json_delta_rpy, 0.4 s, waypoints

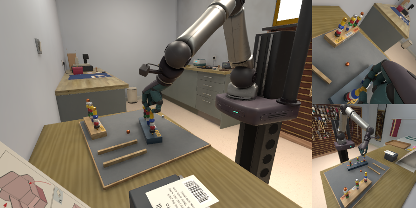R 556 103 119, 1 0 -100, 37 -93 0, 2, tips 17 34 107, 19 58 109, 7 45 63, -10 43 56, -22 42 51. Base. Camera 704 667 334, -27 -92 -30, -96 29 -2

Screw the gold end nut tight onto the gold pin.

{"arm": {"position": {"x": -2.4, "y": 2.2, "z": -0.8}, "rotation": {"roll": -0.1, "pitch": 0.0, "yaw": -35.6}, "grip": 0.00, "thumb": {"thumb_x": 3.6, "thumb_y": 23.5, "thumb_z": -16.2}, "index": {"index_x": 5.0, "index_y": -23.1, "index_z": -18.2}, "middle": {"middle_x": 0.0, "middle_y": 0.1, "middle_z": 0.0}, "ring": {"ring_x": -0.1, "ring_y": 0.3, "ring_z": -0.2}, "little": {"little_x": 0.4, "little_y": 0.0, "little_z": 0.0}}}
